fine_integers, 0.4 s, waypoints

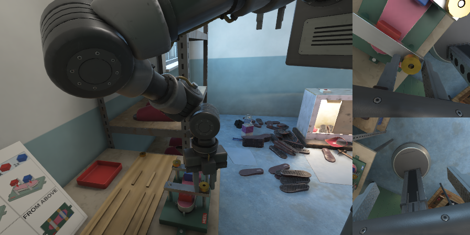R 377 -88 537, 0 0 -100, 0 -100 0, 110. L 180 387 103, 1 0 -100, -36 -93 0, 36. Base. Camera -137 632 488, 82 -43 -38, -48 -87 -6
37697,-8831,53667,31415,-14,-10,11000,17989,38741,10287,-30877,5717,-95,3597,0,0,0

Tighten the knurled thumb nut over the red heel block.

37702,-8829,53686,31420,-17,-4,11000,18037,38650,10295,-31281,-2656,-97,1897,-1,0,2
